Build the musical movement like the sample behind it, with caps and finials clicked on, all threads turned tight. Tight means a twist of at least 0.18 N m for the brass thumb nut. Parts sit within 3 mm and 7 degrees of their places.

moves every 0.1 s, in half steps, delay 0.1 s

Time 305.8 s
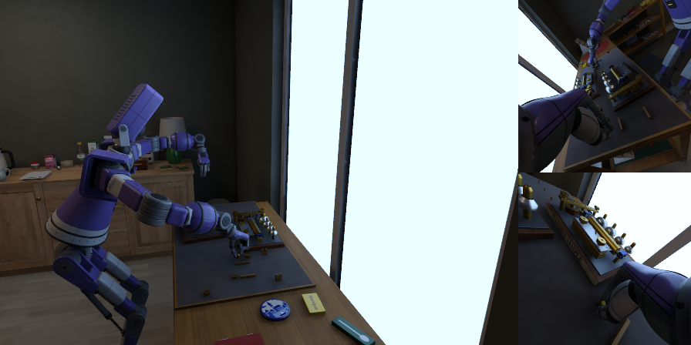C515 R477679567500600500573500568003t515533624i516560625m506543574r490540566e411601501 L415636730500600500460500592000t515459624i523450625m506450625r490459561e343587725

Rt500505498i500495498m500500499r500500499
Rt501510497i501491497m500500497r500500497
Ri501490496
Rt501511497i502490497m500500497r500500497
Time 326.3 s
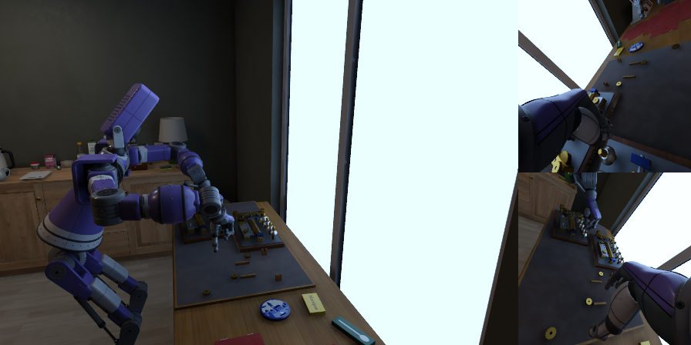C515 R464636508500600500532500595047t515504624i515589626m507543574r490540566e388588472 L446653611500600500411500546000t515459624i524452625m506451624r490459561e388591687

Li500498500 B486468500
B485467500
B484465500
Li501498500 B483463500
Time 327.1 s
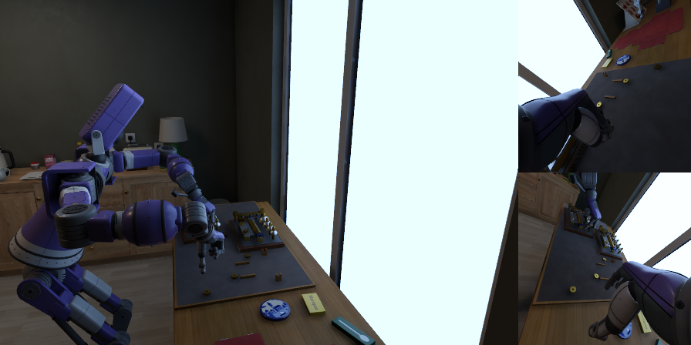C515 R459636475500600500533500595047t515504624i515589626m507543574r490540566e382588439 L440654577500600500411500546000t515459623i524452625m506451624r490459561e383591654

B484464500
Li501497500 B485466500
B485468500
B486469500
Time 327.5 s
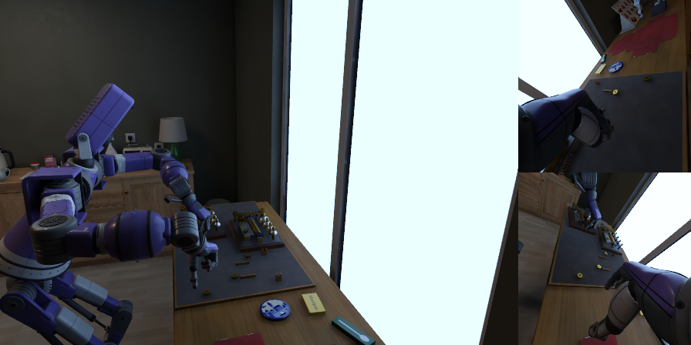C515 R456636458500600500533500595047t515504624i515589626m507543574r490540566e379588422 L437653560500600500411500546000t515459623i524452625m506451624r490459561e379591637

B487471500
B489475500
R501500503 B491478500
B492482500
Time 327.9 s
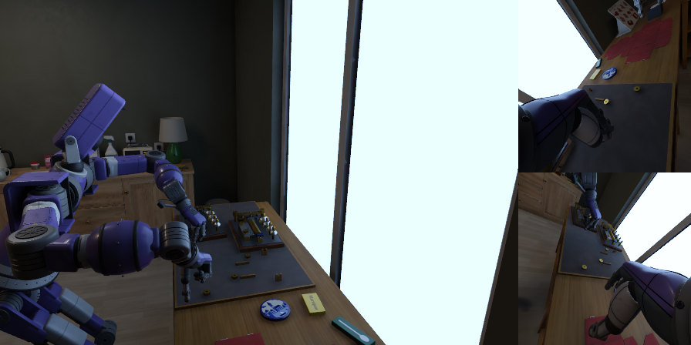C515 R453636444500600500533500595047t515504624i515589626m507543574r490540566e376588408 L434653546500600500411500546000t515459623i524452625m506451624r490459561e377591623

B493485500
B495489500
Lt499499499 B497493500
B499497500
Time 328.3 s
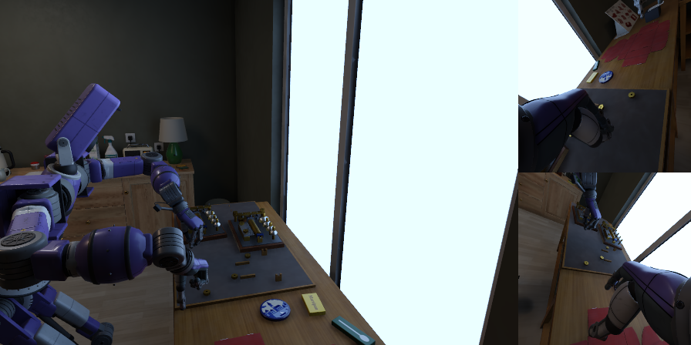C515 R452636437500600500533500595047t515504624i515589626m507543574r490540566e375588401 L433653539500600500411500546000t515459623i524452625m506451624r490459561e376591616

hold
hold
hold
hold
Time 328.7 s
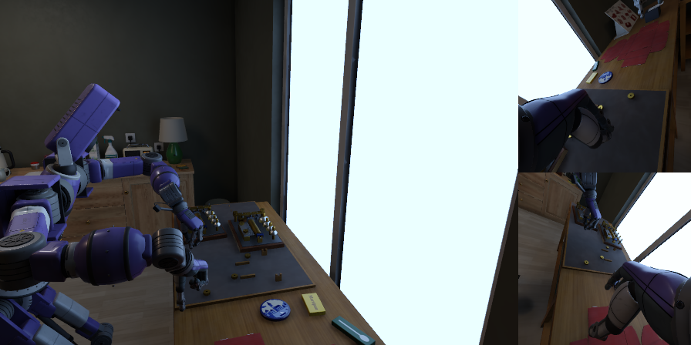C515 R452636436500600500533500595047t515504624i515589626m507543574r490540566e375588400 L433654538500600500411500546000t514459623i524452625m506451624r490459561e376591615

L503504493
L508508482
L517516468t499504501i503491502m500494501r500500501
L524522454t499515501i502480502m501483501r500501503
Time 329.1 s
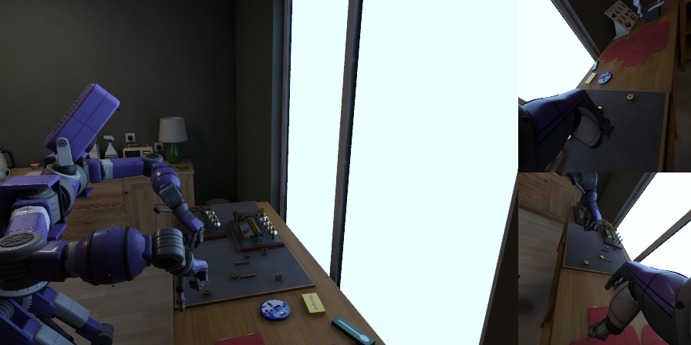C515 R452636436500600500533500595047t515504624i515589626m507543574r490540566e375588400 L434655536500600500411500546000t514459623i524452625m506451624r490459561e377591613

L532528440t499522501i502478501m500478501r500501505
L536534431t500519500i500483499m500481500e541522431
L539536425t501511500i499487499m500489500e540522424
L537536425t501504500e534526421
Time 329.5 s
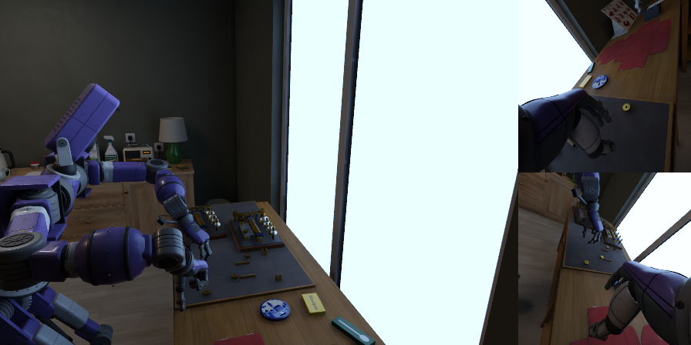C515 R452636436500600500533500595047t515504624i515589626m507543574r490540566e375588400 L441661522499600500411499546036t513480624i526430626m506428625r490460566e385596601

L536538426e526532420
L535538433t501499500i499499499e520528423
L529534447499498497500
L520530461t501499501i499501500
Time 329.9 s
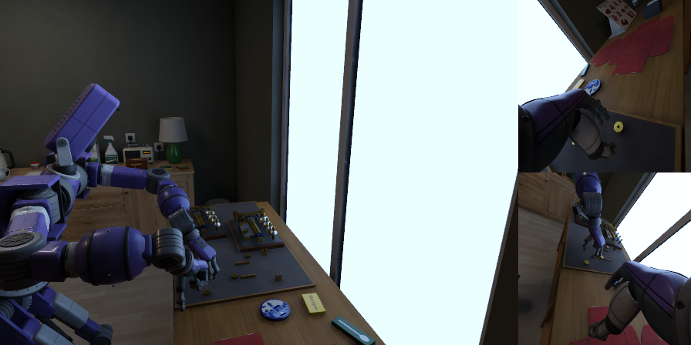C515 R452636436500600500533500595047t515504624i515589626m507543574r490540566e375588400 L449670507499600500411499546042t514482624i524425626m506425625r490460566e391602584

L513520477
L505516489i500501500
hold
hold
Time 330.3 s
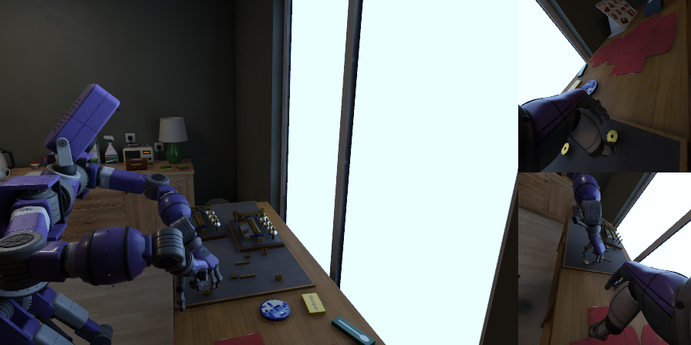C515 R452636436500600500533500595047t515504624i515589626m507543574r490540566e375588400 L451674502500600500411500545041t515481625i524426626m506425625r490460566e392606576

hold
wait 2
L499508502
L501516503
L501524503
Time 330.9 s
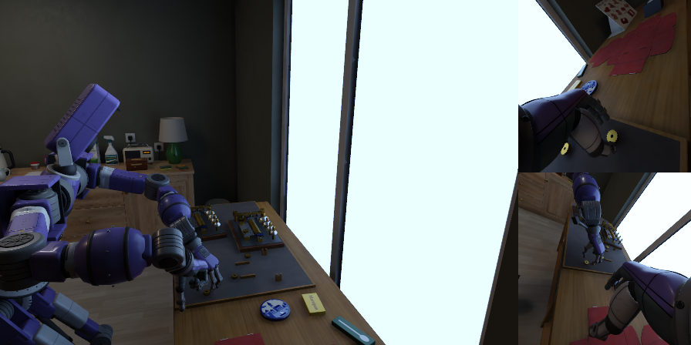C515 R452636436500600500533500595047t515504624i515589626m507543574r490540566e375588400 L451675502500600500411500545040t515481625i524426625m506425625r490460566e392606576

L499528502
L499524502
L500516500
hold
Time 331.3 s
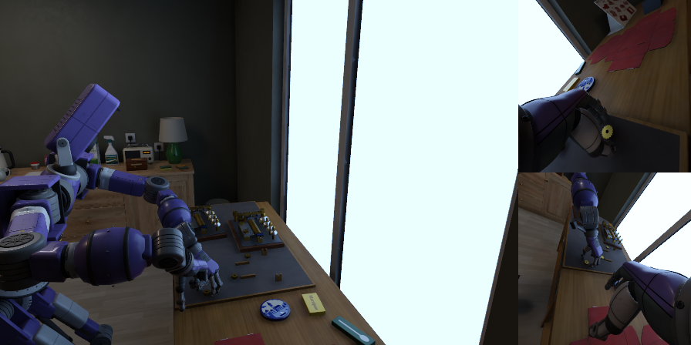C515 R452636436500600500533500595047t515504624i515589626m507543574r490540566e375588400 L451680503500600500411500545040t515481625i524426625m506425625r490460566e391610575

hold
L500500500t500496500i500503500m500503500
Lt500494500i500505500m500505500
Li500505500m500505500
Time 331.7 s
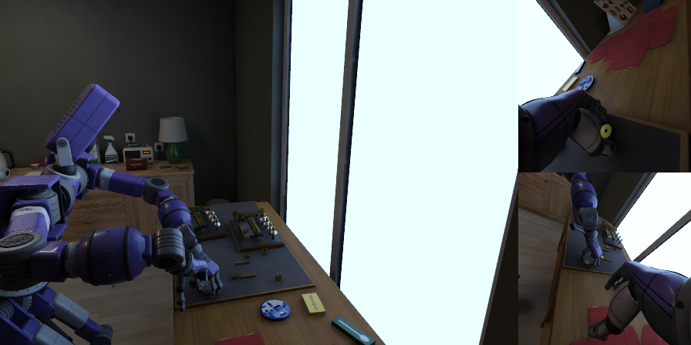C515 R452636436500600500533500595047t515504624i515589626m507543574r490540566e375588400 L451681503500600500411500545037t515479625i524427625m506427625r490460566e391610575

Lt500494500i500505500m500505500
Lt500495500i500505500m500505500
Lt500494500i500505500m500505500
Lt500494500i500505500m500505500
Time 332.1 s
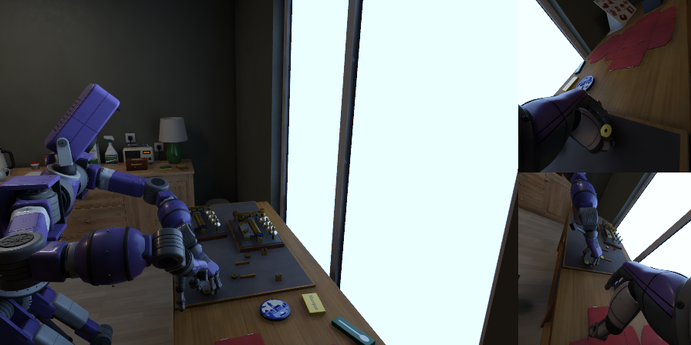C515 R452636436500600500533500595047t515504624i515589626m507543574r490540566e375588400 L451681503500600500411500545024t515473625i524434625m506433625r490460566e391610575

Lt500494500i500505500m500505500
Lt500499499i500501500m500505500
Lt500493498i499503499m500502499
Lt501487496i499505498m500504497r500500497
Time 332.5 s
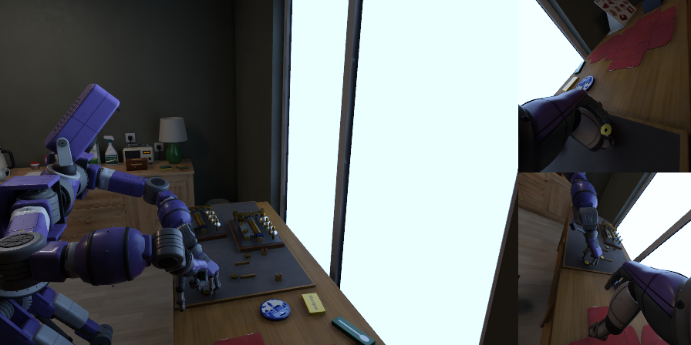C515 R452636436500600500533500595047t515504624i515589626m507543574r490540566e375588400 L451681503500600500411500545020t515472625i524436626m506437626r490460566e391610575

Lt501482495i499507498m500505497
Lm500506497r500500497
Lt502485496r500500497
Li498508498m500507498
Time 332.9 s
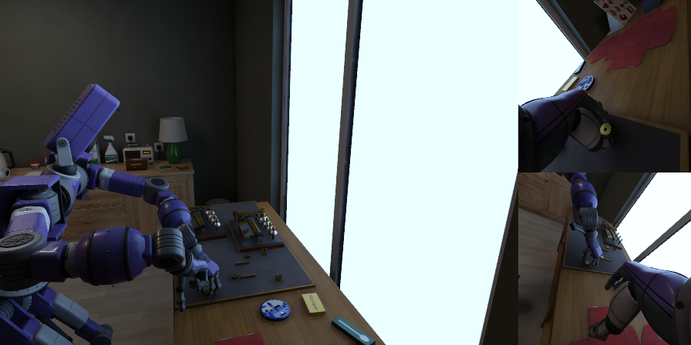C515 R452636436500600500533500595047t515504624i515589626m507543574r490540566e375588400 L451681503500600500411500545017t515469624i524436626m506436625r490460563e391610575

Lm500507497r500500497
hold
L500498500r500499497
L500490500
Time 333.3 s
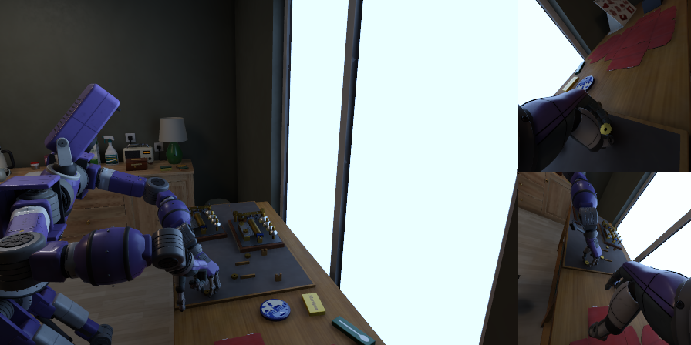C515 R452636436500600500533500595047t515504624i515589626m507543574r490540566e375588400 L451681503500600500411500545017t515469625i524436626m506437625r490459560e391610575

L499480502
L498468510r500499498e505474513
L495460520500496500500
L488458541500490500500
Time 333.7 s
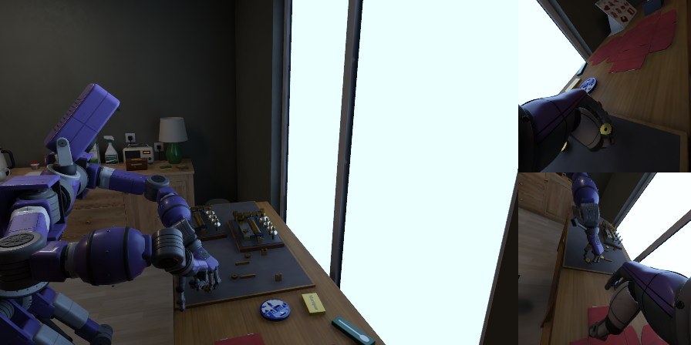C515 R452636436500600500533500595047t515504624i515589626m507543574r490540566e375588400 L451675504501600500411501545017t515469625i524436626m506437625r490458557e391607577

L480464561499486502500
L476474581500484500500
L471482597500480500500e472484584
L467488599500478500500e466484583
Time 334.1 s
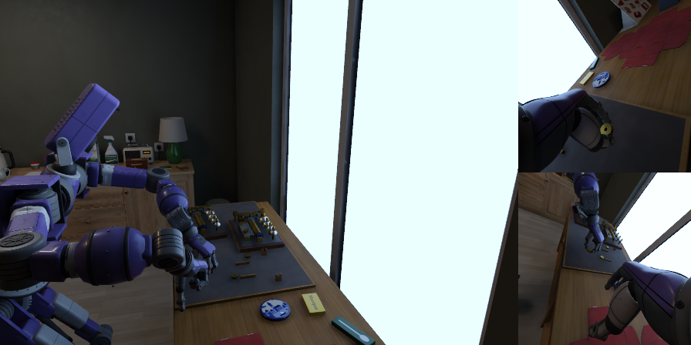C515 R452636436500600500533500595047t515504624i515589626m507543574r490540566e375588400 L446669519501600500406501534017t515469625i524436626m506437625r490458556e389603590

L469490600500478500500e459488580
L469490600500478500500e454490576
L468490602501478503500e449490573
L468490602501480503500e444490569
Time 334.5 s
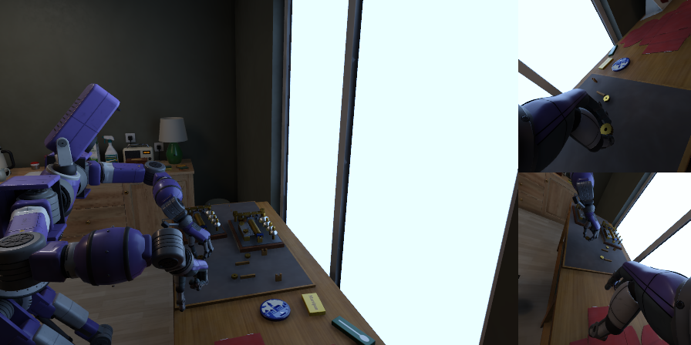C515 R452636436500600500533500595047t515504624i515589626m507543574r490540566e375588400 L440666541502600500402502518017t515469625i524436626m506437625r490458556e380600608

L468490602500478500500e438490568
L466490601500478500500e437488561
L469490600500478500500e435486556
L470488603500478500500e430486551
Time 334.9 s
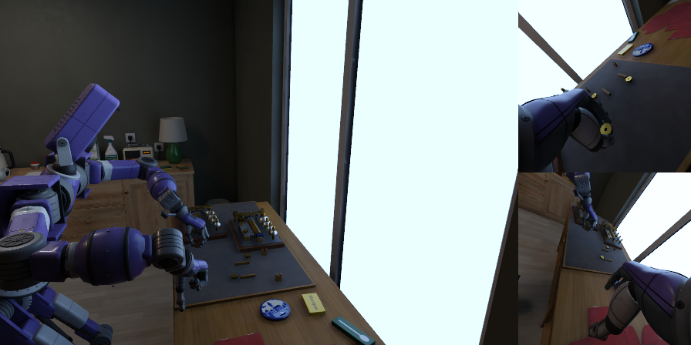C515 R452636436500600500533500595047t515504624i515589626m507543574r490540566e375588400 L433664564502600500400502502017t515469625i524436626m506437625r490458556e366598623

L468490602502478501500e427488548
L468490602502478501500e428486542
L468490598500480500500e429488534
L469490600500478500500e427488530
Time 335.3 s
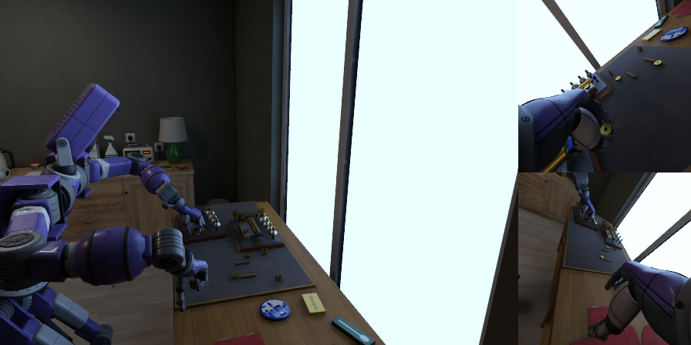C515 R452636436500600500533500595047t515504624i515589626m507543574r490540566e375588400 L426662586502600500401502485017t515469625i524436626m506437625r490458556e350595634

L469490600500478500500e427488526
L469492600501480498500e426490521
L470496594503480499500e436494515
L477502579502482501500e451492510
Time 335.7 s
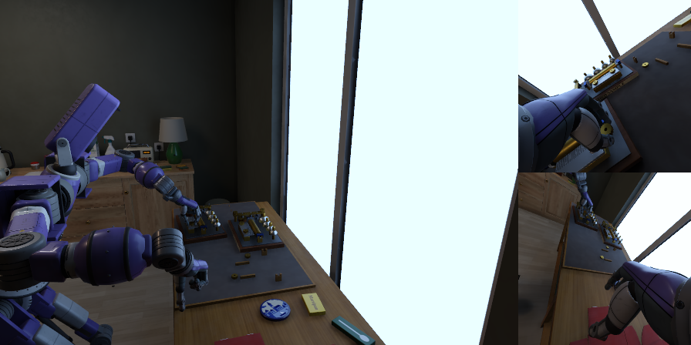C515 R452636436500600500533500595047t515504624i515589626m507543574r490540566e375588400 L419660608503600501405503469017t515469625i524436626m506437625r490458556e334593640

L482508558500486500500
L490510537500492500500
L495510520502496501500t501485495i499508497m499506498r500499499
hold
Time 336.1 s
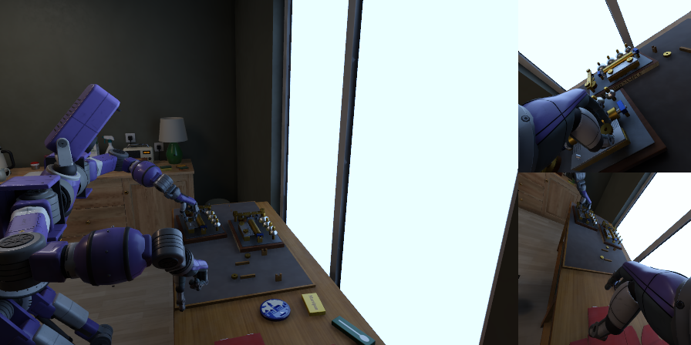C515 R452636436500600500533500595047t515504624i515589626m507543574r490540566e375588400 L415661619503600501408503461017t515469625i524436626m506437625r490458556e326592641

hold
hold
hold
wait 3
L497504501498500499500
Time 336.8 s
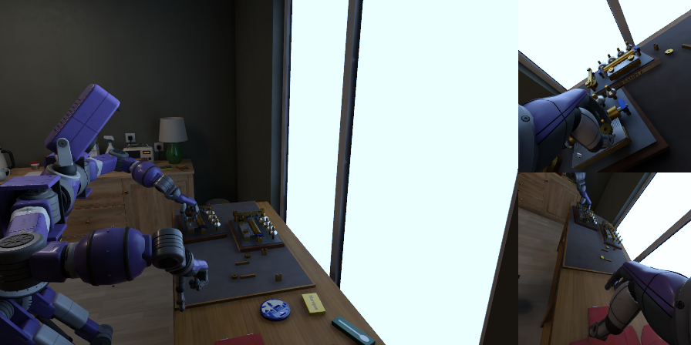C515 R452636436500600500533500595047t515504624i515589626m507543574r490540566e375588400 L415662620502600502408503461017t515469624i524437625m506437625r490457555e326592641

L497508501
L497510501499500497500
L500512500
L500510500
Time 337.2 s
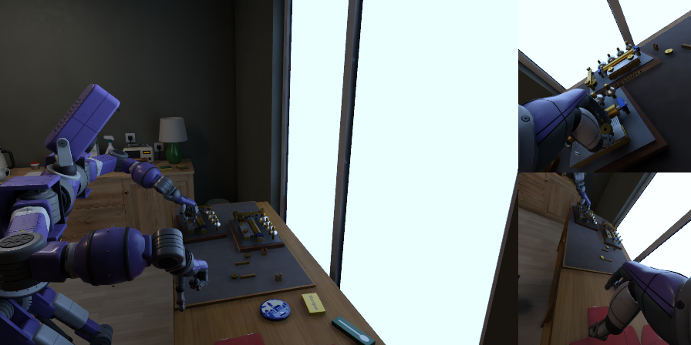C515 R452636436500600500533500595047t515504624i515589626m507543574r490540566e375588400 L415664620503600501408503461017t515469624i524437625m506437625r490457555e325593641

L500508500
L500506500
hold
hold
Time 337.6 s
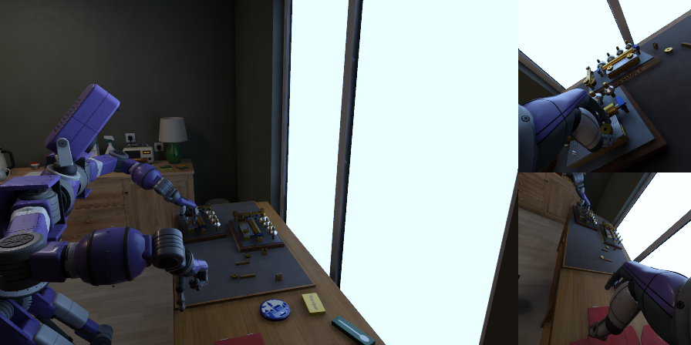C515 R452636436500600500533500595047t515504624i515589626m507543574r490540566e375588400 L415665620504600501408503461017t515469624i524437625m506437625r490457555e325593641

hold
L500502500
L500504500
L500506500
L500506500
hold
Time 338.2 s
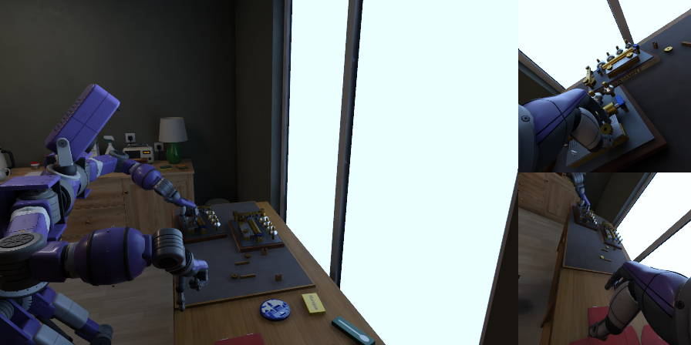C515 R452636436500600500533500595047t515504624i515589626m507543574r490540566e375588400 L415666620504600501408504461017t515469624i524437625m506437625r490457555e326594641

hold
hold
L500502500500532500500
L500502500501566503500
L498502499502576501500e481484502
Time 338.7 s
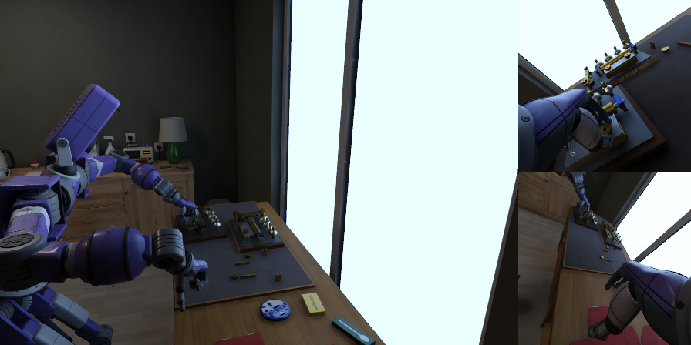C515 R452636436500600500533500595047t515504624i515589626m507543574r490540566e375588400 L415666620503600500405503469017t515469624i524437625m505437625r490457555e324593641

L500502500503568499500
L500502500503560499500t502487497i498509498
L500502500502558501500
L499502502502558501500
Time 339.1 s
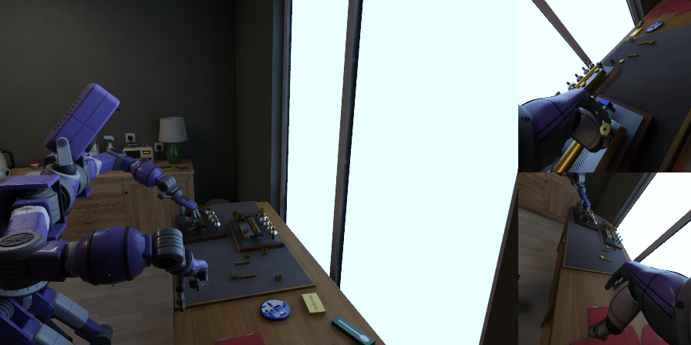C515 R452636436500600500533500595047t515504624i515589626m507543574r490540566e375588400 L415666620503600501402503520017t515469624i524437625m505436625r490457555e323591641

L499502502502562501500
L500502500502564501500
L500502500504574502500
L500502500504590502500t500486495
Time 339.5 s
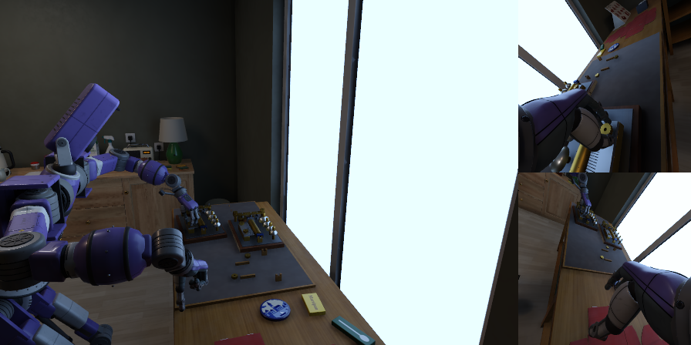C515 R452636436500600500533500595047t515504624i515589626m507543574r490540566e375588400 L415666620503600500420502560017t516469625i524436626m505437625r490457555e327592641

L502502501504600502500
L502502501504604502500
L501502498504604502500
L501502498504604500500
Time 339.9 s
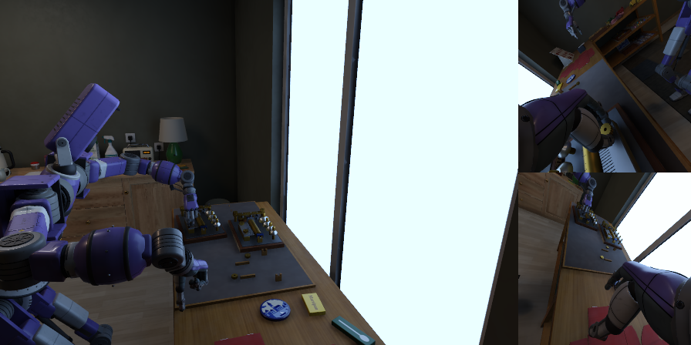C515 R452636436500600500533500595047t515504624i515589626m507543574r490540566e375588400 L415666621503600500480500598017t516469624i524436626m505437625r490457555e343597636

L501502498504604500500e593502451
L503502499505604503500
L503500499507604503500e573492448
L501500498506606501500
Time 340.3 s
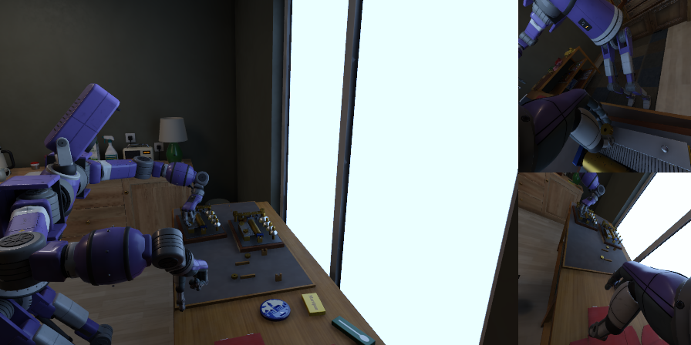C515 R452636436500600500533500595047t515504624i515589626m507543574r490540566e375588400 L415666620504600499554498584017t516470624i524437626m505438625r490457555e362598626

L501500498506586501500t499485496i499508497m501504499
L502500501504546502500
hold
L500502500
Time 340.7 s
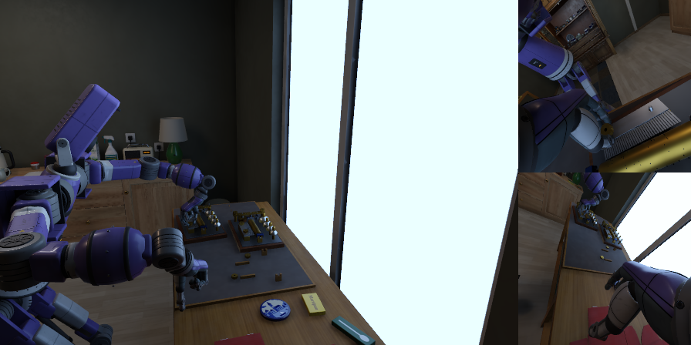C515 R452636436500600500533500595047t515504624i515589626m507543574r490540566e375588400 L416666620503600499591497540017t516469624i524437625m506437625r490457555e370597620

hold
hold
Lt500492498i499504499m500503499
Lt500499500i500501500m500501500
L500502500501496498500t500501500i500499500m500499500
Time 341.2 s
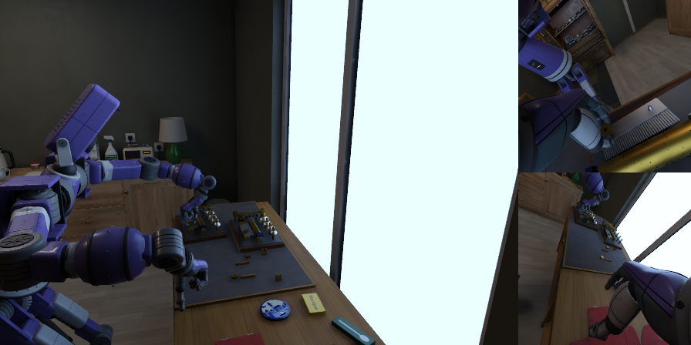C515 R452636436500600500533500595047t515504624i515589626m507543574r490540566e375588400 L415666620503600500592497540018t515470625i524437625m506437625r490457555e370597620

L500502500501494498500t500501500i500498500m500498500
L502502501500488500500t500502500i500498500m500497500
L502500501499476502500t500502500i500497500m500497500
L500500500498444499500t500505500i500495500m500495500r500501503e482500516
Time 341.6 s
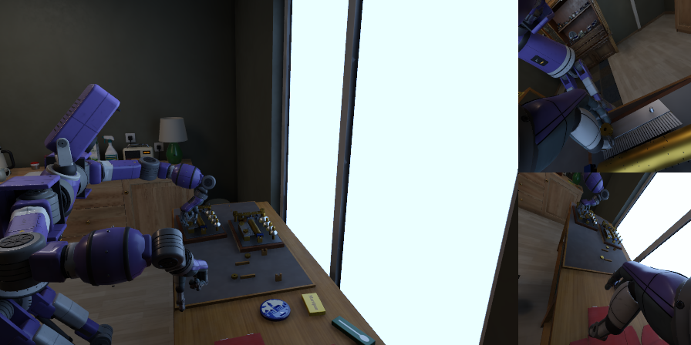C515 R452636436500600500533500595047t515504624i515589626m507543574r490540566e375588400 L416667620503600501588497547023t515472625i525434625m506434626r490457555e370597620

L498500499496412498500i499495500m500497500r500501505
L497500501496396498500t500502500i499498500r500501505
L499500502496394500500r500501505e424498551
L499498502496392500500i500501500r500501505
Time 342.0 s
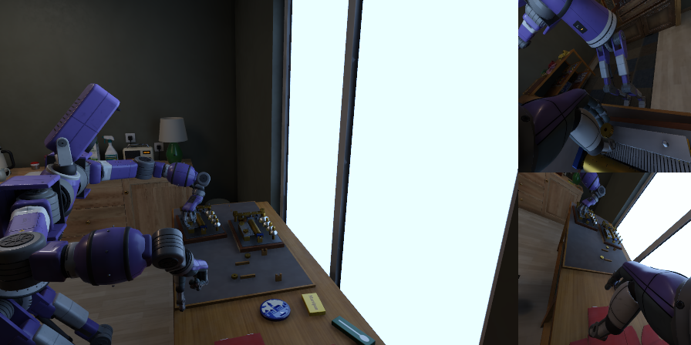C515 R452636436500600500533500595047t515504624i515589626m507543574r490540566e375588400 L416667620503600501542497591031t515476625i524430625m506431626r490458560e362598626

L500498500495392497500r500501505
L500498500495392497500r500501503e400486544
L498498499495392497500
L498498499496400498500
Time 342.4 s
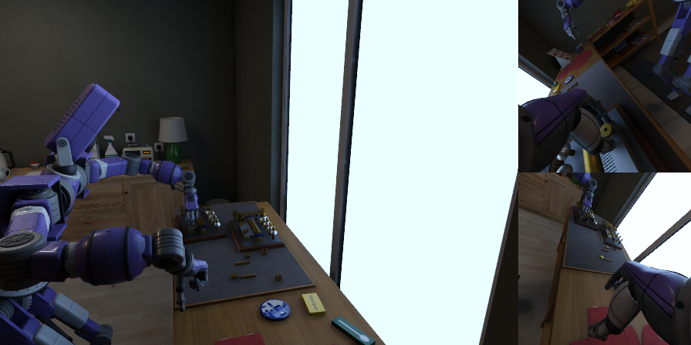C515 R452636436500600500533500595047t515504624i515589626m507543574r490540566e375588400 L416667620503600501463500593030t515476625i524430625m506431626r490459566e342596637

L497498501496408498500
L500498500496418498500
L501500498496434498500
L501500498496440498500
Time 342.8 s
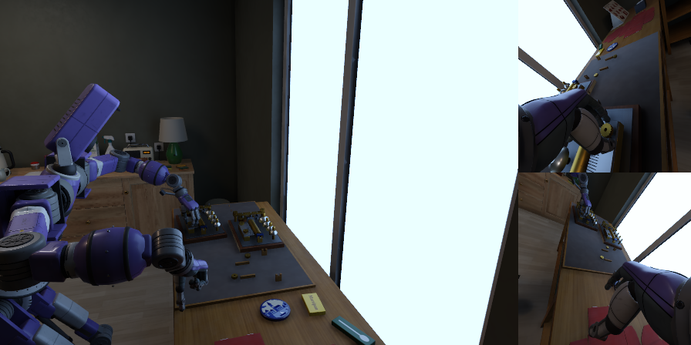C515 R452636436500600500533500595047t515504624i515589626m507543574r490540566e375588400 L415667620502600501414502551030t515476625i524430625m506431626r490460566e327593641

L499500497498442499500
L499498497498442499500
L500500500498438499500
L501500503498436499500
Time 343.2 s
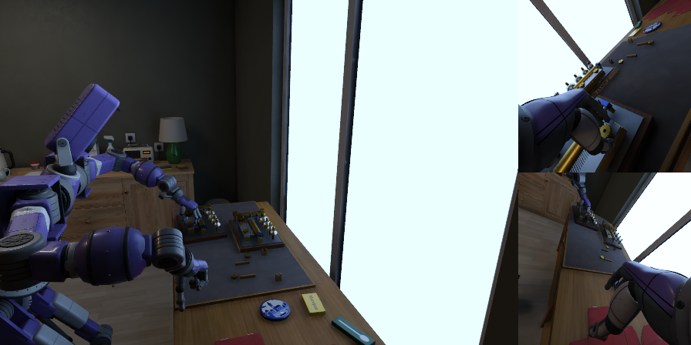C515 R452636436500600500533500595047t515504624i515589626m507543574r490540566e375588400 L415666620503600500401503510030t515476625i524430625m506431626r490460566e323592641

L502500501498428499500
L502498501496412498500e535506496
L502498501496398498500
L502498501498394499500
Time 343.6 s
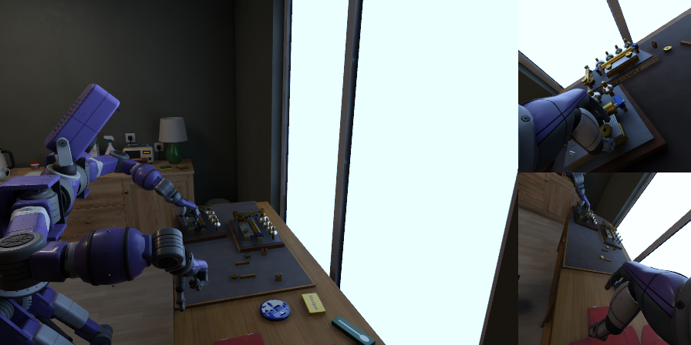C515 R452636436500600500533500595047t515504624i515589626m507543574r490540566e375588400 L415666620503600500412503452030t515476625i524430625m506431626r490460566e326594641

L500500500498396499500
L500500500497394501500e588514472
L500500500497392501500
L502500501497392501500
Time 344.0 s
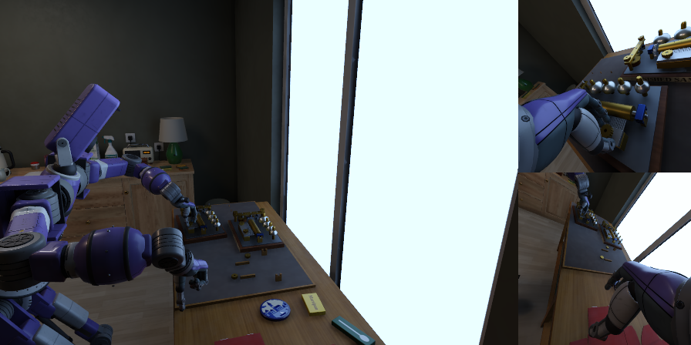C515 R452636436501600500533500595047t515504624i515589626m507543574r490540566e375588400 L415666620504600500473501404030t515476625i524430625m506431626r490460566e343598637

L500502500497392503500t500493500i500505500m500506500e575522457
L498502499495392502500
L499500497497414501500i500505500m500506500
L499502497499456502500t500499499i500505500m500504499
